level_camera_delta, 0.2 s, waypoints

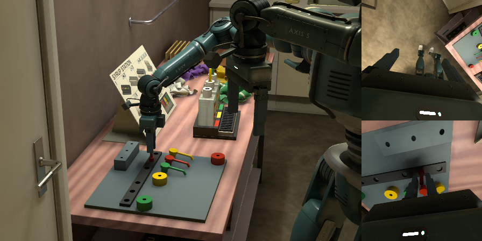R -93 814 1717, 0 100 0, 18 0 98, 20. L 129 446 1077, 0 100 0, -33 0 95, 110. Base. Camera 884, 0 39 92, 100 0 0

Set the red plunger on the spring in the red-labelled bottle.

R500502499500499501500 L500500500 B500500500
